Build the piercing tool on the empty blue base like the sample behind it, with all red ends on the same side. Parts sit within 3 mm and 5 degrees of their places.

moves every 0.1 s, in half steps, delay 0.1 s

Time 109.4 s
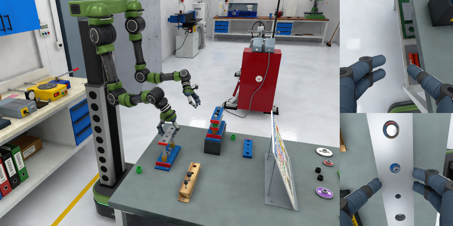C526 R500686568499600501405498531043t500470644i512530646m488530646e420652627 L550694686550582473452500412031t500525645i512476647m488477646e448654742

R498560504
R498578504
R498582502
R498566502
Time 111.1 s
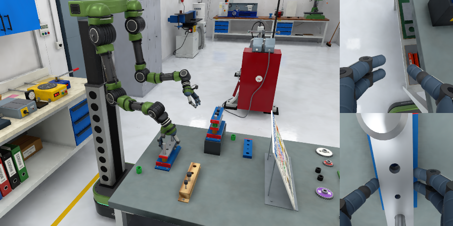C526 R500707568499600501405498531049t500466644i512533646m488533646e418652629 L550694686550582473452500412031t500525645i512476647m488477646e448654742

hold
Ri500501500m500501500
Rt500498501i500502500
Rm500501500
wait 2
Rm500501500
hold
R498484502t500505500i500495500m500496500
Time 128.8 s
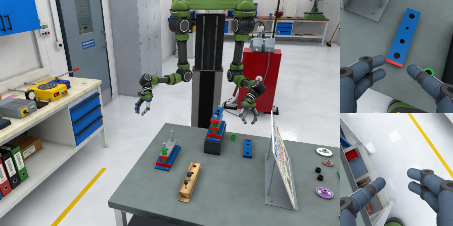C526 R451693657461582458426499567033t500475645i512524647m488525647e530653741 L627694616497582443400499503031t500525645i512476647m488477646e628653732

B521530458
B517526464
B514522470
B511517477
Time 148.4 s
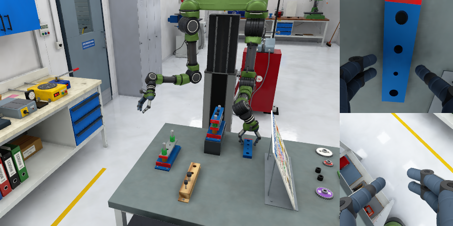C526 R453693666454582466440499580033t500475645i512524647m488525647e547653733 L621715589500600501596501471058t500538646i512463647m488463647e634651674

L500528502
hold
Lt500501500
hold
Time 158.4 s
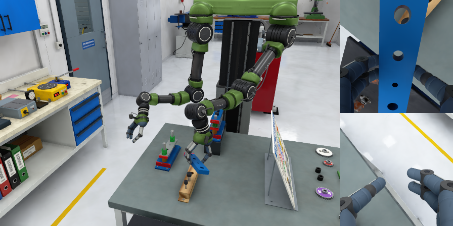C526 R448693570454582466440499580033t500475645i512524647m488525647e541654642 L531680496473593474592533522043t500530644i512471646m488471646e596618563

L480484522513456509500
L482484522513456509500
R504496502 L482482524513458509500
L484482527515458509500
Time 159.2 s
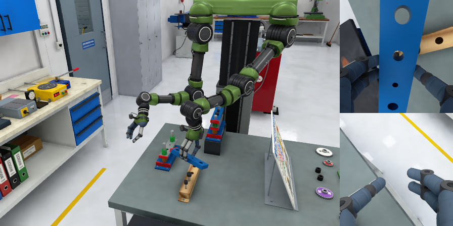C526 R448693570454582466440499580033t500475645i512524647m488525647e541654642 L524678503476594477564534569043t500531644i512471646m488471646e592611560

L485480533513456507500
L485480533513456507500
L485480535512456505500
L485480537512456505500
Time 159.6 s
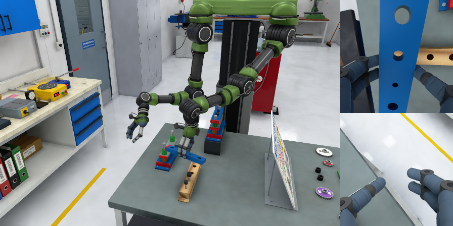C526 R448694570454582466440499580033t500475645i512524647m488525647e541654642 L520676508479595478542529586043t500531644i512471646m488471646e592611561

L485480539512456505500
L485482541512456505500
L486482543512456503500
L486482545512456503500
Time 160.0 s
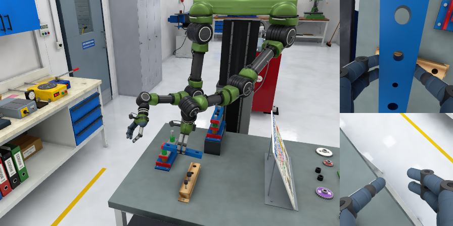C526 R448693570454582466440499580033t500475645i512524647m488525647e541654642 L517675514482596480517523596043t500531644i512471646m488471646e592614563

L486482547512456503500
L486484547512456503500
L486484547512456503500
L486486551510456501500
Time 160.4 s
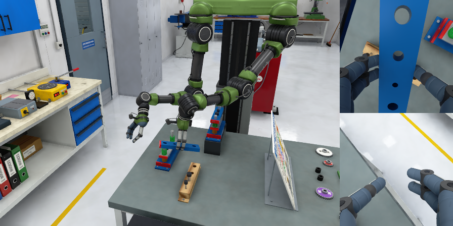C526 R448693570454582466440499580033t500475645i512524647m488525647e541654642 L514673522486597482490516598043t500531644i512471646m488471646e593617567

L484486553510456501500
L485488555510454501500
L485488555510454501500
L485490559510456499500
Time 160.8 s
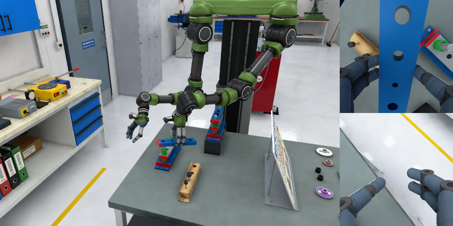C526 R448693570454582466440499580033t500475645i512524647m488525647e541654642 L510673530490598485464510593043t500531644i512471646m488471646e594622571

L485492559510456499500
L485494561510456499500
L485496563508454499500
L485498565508454499500
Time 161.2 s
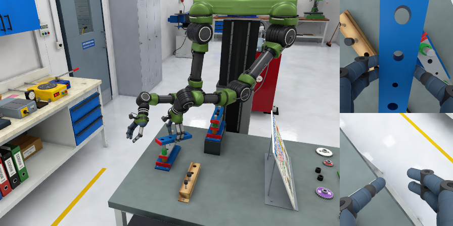C526 R448693570454582466440499580033t500475645i512524647m488525647e541654642 L507673540494599489441505581043t500531644i512471646m488471646e595626577

L486500567508454499500
L486502569508454497500
L484506572508456497500
L484512574508456497500
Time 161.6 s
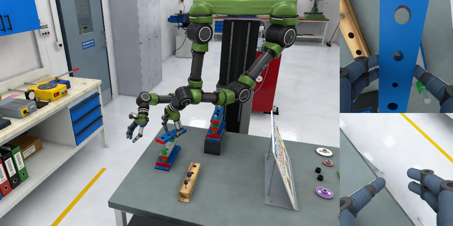C526 R448693570454582466440499580033t500475645i512524647m488525647e541654642 L504675551498600493421503562043t500531644i512471646m488471646e596630583

L484516572508458499500
L485518565508462499500
L490520553506470499500
L495520539504480500500
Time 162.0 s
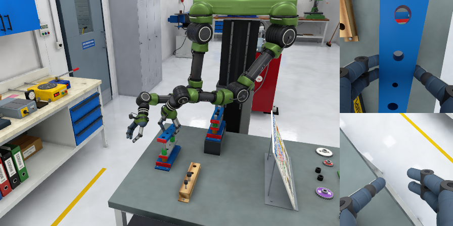C526 R448693570454582466440500580033t500475645i512524647m488525647e541654642 L501679563501600498408502540043t500531644i512471646m488471646e597633589

L500510520
L501500510500496500500
hold
hold
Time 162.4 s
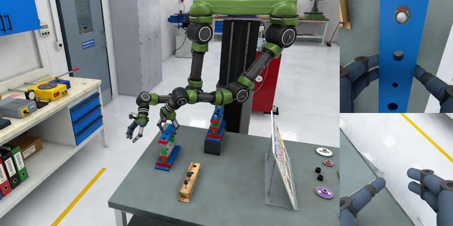C526 R448693570454582466440499580033t500475645i512524647m488525647e541654642 L500683568502600500405502532043t500531644i512471646m488471646e597634592

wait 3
R504496504
hold
hold
R504496502
hold
hold
L504496502500498500500
L504500502502498502500
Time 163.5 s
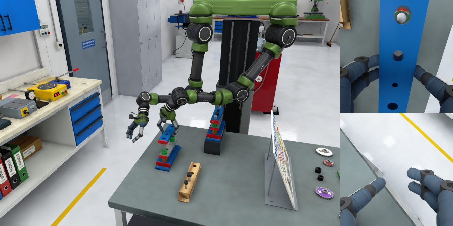C526 R448693570454582466440499580033t500475645i512524647m488525647e541654642 L500683568502600499405502532043t500531644i512471646m488471646e597634592

L504506502i500538482m500538482
L504506502
L504508502
L502512502
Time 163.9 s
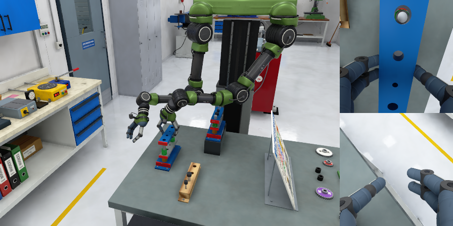C526 R448693570454582466440499580033t500475645i512524647m488525647e541654642 L500685568501600500405501531043t500531644i512471646m488471646e598634592

L502524504
L502536504
L504536504
L504528502
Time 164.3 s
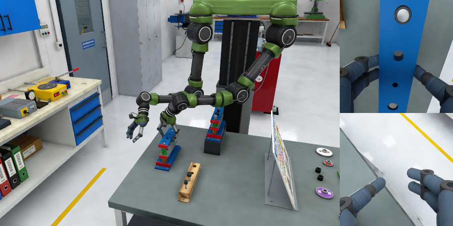C526 R448693570454582466440500580033t500475645i512524647m488525647e541654642 L500691568501600500405501531043t500531644i512471646m488471646e598634592

L504516502
L502506502
L502498502
hold
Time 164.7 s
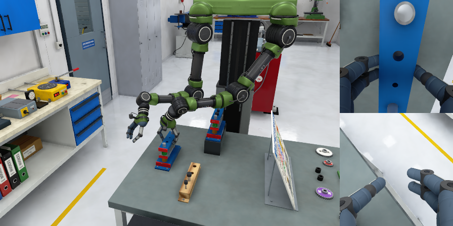C526 R448693570454582466440499580033t500475645i512524647m488525647e541654642 L500696568501600500405501531043t500531644i512471646m488471646e598634592

hold
hold
L502490502
hold
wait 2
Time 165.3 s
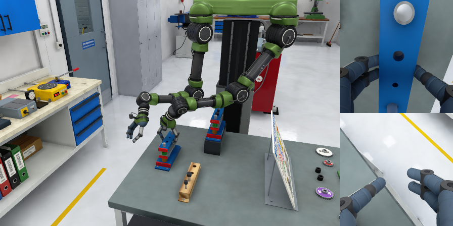C526 R448693570454582466440500580033t500475645i512524647m488525647e541654642 L500695568501600500405501531043t500531644i512471646m488471646e597634592

L504490502
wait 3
L502498502t500467488i500528489m500528489
Lt500490498i500509498m500509498
Lt500501500i500499500m500499500
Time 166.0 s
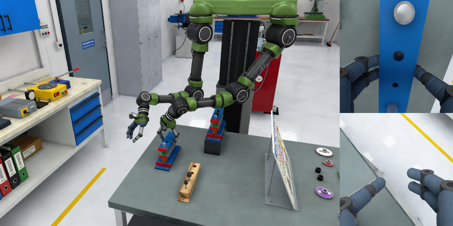C526 R448693570454582466440499580033t500475645i512524647m488525647e541654642 L500695568501600500405501531043t500531645i512471646m488471646e598634592

Lt500502500i500498500m500498500
Lt500503500i500497500m500497500
Li500497500m500497500
Lt500502500
Lt500501500i500498500m500498500
Li500498500m500498500
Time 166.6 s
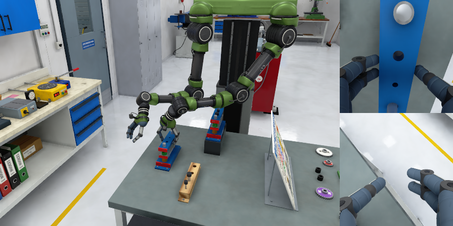C526 R448693570454582466440499580033t500475645i512524647m488525647e541654642 L500695568501600500405501531052t500535645i512466646m488466646e597634592

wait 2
Lt500501500
hold
L504486502
L504466502
L506446496t500500501
Rt500499500i500501500 L509432487
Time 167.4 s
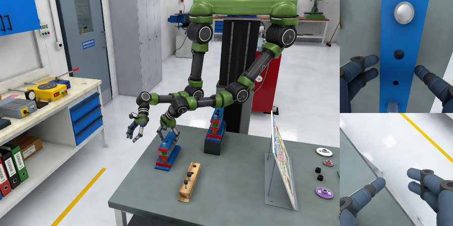C526 R448693570454582466440499580033t500475645i512524647m488525647e541654642 L500694568501600500405501531054t500536645i512465646m488465646e598634592

R515498491500498498500t500497500i500503500m500502500 L521430466498498502500
R534498473504496498500 L535434441496498504500
R558498449506492496500i500502500 L549442416494498504500
R577496431510488495500 L558448401493500507500
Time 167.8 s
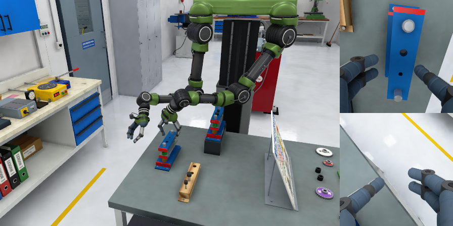C526 R450693569455582466439500579036t500473645i512526647m488526647e541654642 L502682563500600499405500530054t500536646i512465646m488465646e600635590

R589496418512484495500 L563454394493500507500
R597496414513480493500 L565458392491500507500
R599496413515480491500 L563458392491502507500
R599494413515478491500 L563462392489502507500
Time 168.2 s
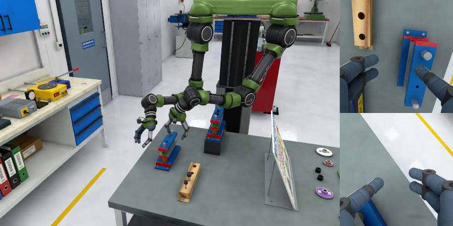C526 R464693556460586468433496574038t500472645i512527647m488527647e542654641 L512674545496600495405497530054t500536646i512465646m488465646e605637584

R599494413515478489500 L565464392489502507500
R601494415517476489500 L567466392487502507500
R601492415519474486500 L569468392487504507500
R603492417521472486500 L567468392487504507500
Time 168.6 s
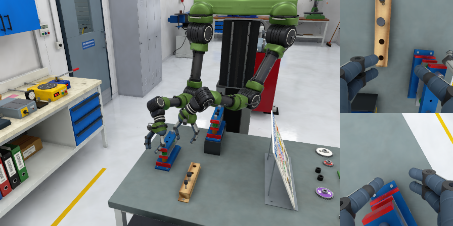C526 R481693541469591472424494564038t500472645i512527647m488527647e539653634 L523668526491599489405495532054t500536646i512465646m488465646e610637578

R603492417521472484500 L567470390484504505500
R605492417521472484500 L567470390485504507500
R604494419523470484500 L567472392483506507500
R606494419523468482500 L569472392483506507500
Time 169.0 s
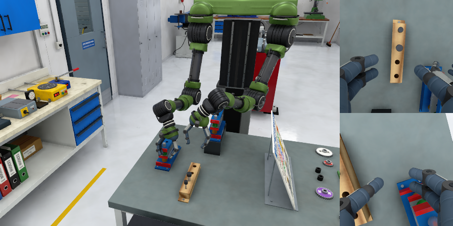C526 R499692526481596480414493550038t500472645i512527647m488527647e535650622 L534663507487597481406494534054t500536646i512465646m488465646e615636571

R604496421525470482500 L569472392480506506500
R602496423523470482500 L569474392480506506500
R591496434521474484500 L567474390478508506500
R572496448517478487500 L567472390478508506500
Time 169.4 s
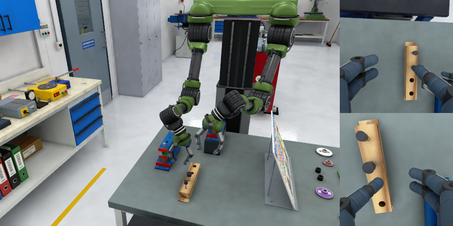C526 R517692512493599492406496533038t500472645i512527647m488527647e533643604 L545659487482594471408494539054t500536646i512465646m488465646e619634564

R547498468511486491500 L565472392478506506500
R525498486 L565470392478506506500
R510498497 L563472394478506506500
L562470396476506504500
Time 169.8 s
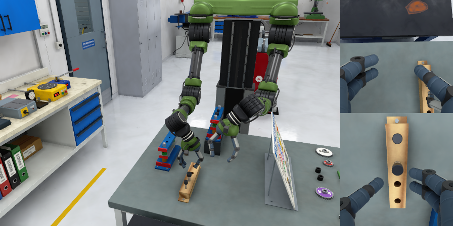C526 R527692505500600500403500523038t500472645i512527647m488527647e533637593 L556654468477589461410496543054t500536646i512465646m488465646e623630556

L553474409480504504500
L542480428484504503500
L526486454490502501500
L514492479
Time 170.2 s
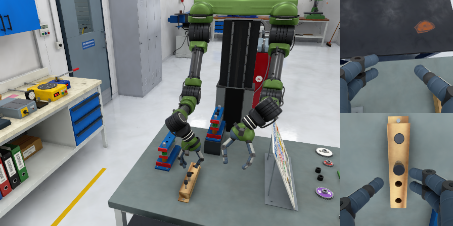C526 R527692505500600500403500523038t500472645i512527647m488527647e533637593 L565650451474583451411499546054t500536646i512465646m488465646e627625548

L505494494496500500500
hold
hold
hold
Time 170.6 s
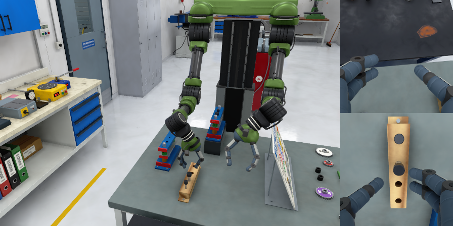C526 R527692505500600500403500523038t500472645i512527647m488527647e533637593 L567649448473582449412500547054t500536646i512465646m488465646e628624547

hold
hold
R500500502 L498500504
R498500500 L498500504
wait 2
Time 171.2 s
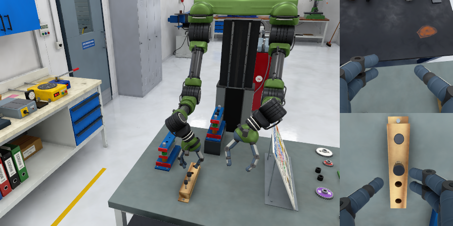C526 R527692505500600500403500523038t500472645i512527647m488527647e533637593 L567649448473582449412500547054t500536646i512465646m488465646e628624547

hold
R500514504
R500530504t500504500i500496500m500496500
R500548504t500505500i500495500m500495500
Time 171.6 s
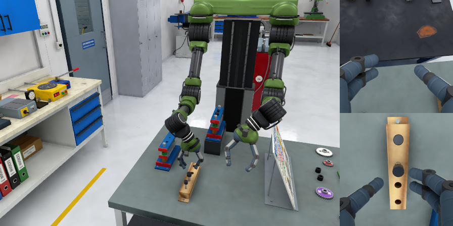C526 R526694505500600500403500523038t500472645i512527647m488527647e533637593 L567649448473582449412500547054t500536646i512465646m488465646e628624547

R500554504i500495500m500495500
R500550502i500498499m500498499
R500538502t500507498i500494498m500494498
R500522502t500503499i500497499m500498499
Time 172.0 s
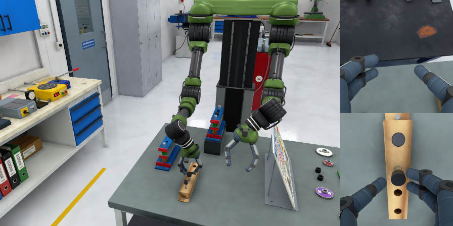C526 R526702505500600500403500523028t500477645i512522646m488522646e533636593 L567649448473582449412500547054t500536646i512465646m488465646e628624547

Rt500507498i500494499m500494499
Rt500497501i500502501m500502501
hold
hold
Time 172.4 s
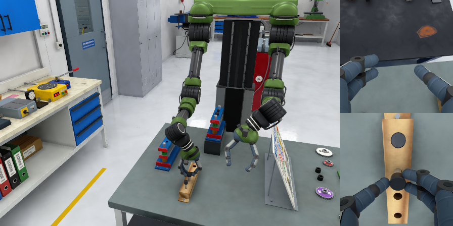C526 R526705505500600500403500523021t500481644i512519646m488519646e532636592 L567649448473582449412500547054t500536646i512465646m488465646e628624547

hold
Rt500504500i500496500m500496500
hold
hold
Rt500504500i500496500m500496500
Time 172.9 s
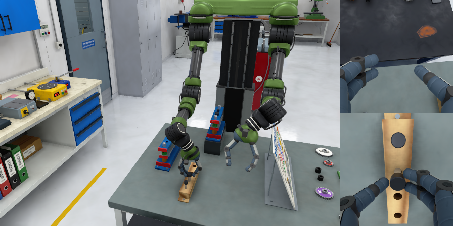C526 R526705505500600500403500523020t500481645i512518646m488518646e532636592 L567649448473582449412500547054t500536646i512465646m488465646e628624547

Rt500504500i500496500m500496500
Rt500499500i500496500m500501500
Rt500503499i500498499m500498499
Rt500509496i500494497m500493497
Rt500513495i500493497m500490497
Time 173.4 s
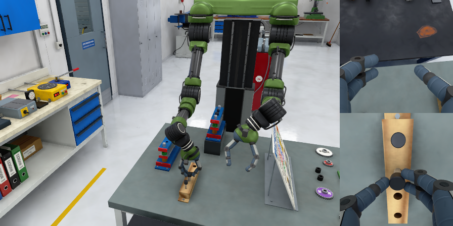C526 R526705505500600500403500523017t500482645i512516646m488517646e532636592 L567649448473582449412500547054t500536646i512465646m488465646e628624547

hold
R502488502t500510496
R502468502i500493498
R502450502
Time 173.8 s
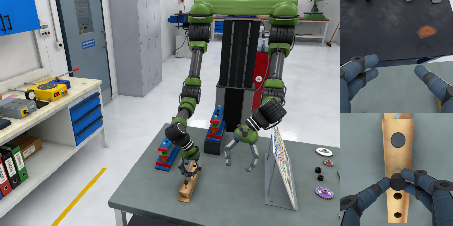C526 R526704505500600500403500523015t500484644i512515646m488517646e532636592 L567649448473582449412500547054t500536646i512465646m488465646e628624547

R500438502
R497434510500502500500t500511496i500492497m500490496
R490434523500508500500t500512495i500490496m500488496
R479430542500516500500t500514494i500489496m500487495
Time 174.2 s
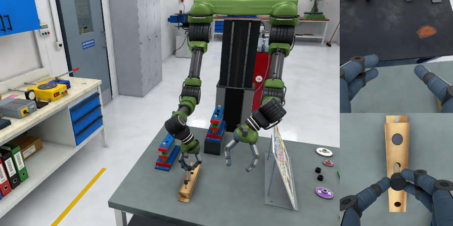C526 R526694506500600499403500523015t500484644i512515646m488517646e533637593 L567649448473582449412500547054t500536646i512465646m488465646e628624547

R469424561500524500500
R462416577500534500500
R457414588502540500500m500487495
R456418598502544502500
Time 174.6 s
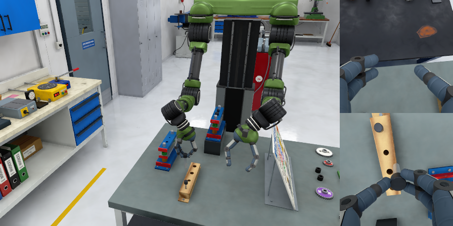C526 R520681516500600499408500538014t500484644i512515646m488516646e533642602 L567649448473582449412500547054t500536646i512465646m488465646e628624547

R455428604504544502500
R451444612504542502500
R448460617504540502500
R444478621504538502500
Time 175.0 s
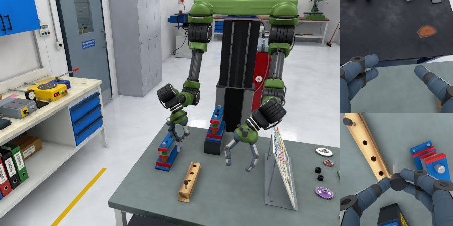C526 R512669533499600501420499560014t500484644i512515646m488516646e533647614 L567649448473582449412500547054t500536646i512465646m488465646e628624547

R444492619504536504500
R449502609504530504500
R456510592502524502500
R466516571502518502500
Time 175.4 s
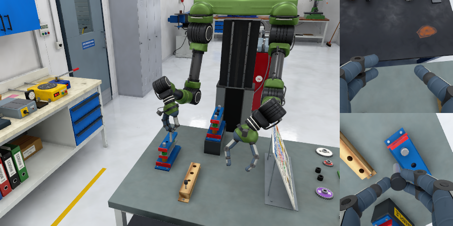C526 R503668553498600502434497575014t500485644i512515646m488516646e535651627 L567649448473582449412500547054t500536646i512465646m488465646e628624547

R476522550502512502500
R485520531502508502500
R493512517
hold
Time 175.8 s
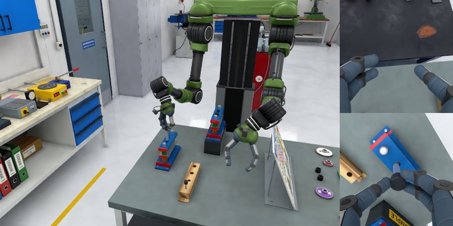C526 R498672561498600503440496580014t500485644i512515646m488516646e538653633 L567649448473582449412500547054t500536646i512465646m488465646e628624547

hold
hold
R502504502
R500510502
R500516502
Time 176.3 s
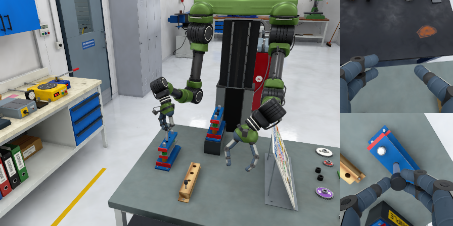C526 R498673562498600504440496580014t500485644i512515646m488516646e538653634 L567649448473582449412500547054t500536646i512465646m488465646e628624547

R500516502
R502518502
R502516502
R502512502
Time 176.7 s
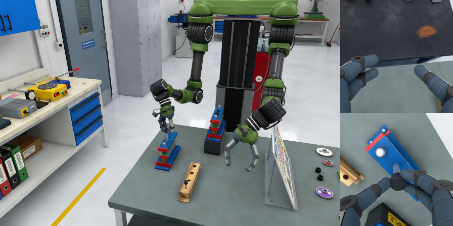C526 R498676562498600504440496580014t500485644i512515646m488516646e539653635 L567649448473582449412500547054t500536646i512465646m488465646e628624547

hold
hold
hold
R502512502500500498500
R502528502498500498500
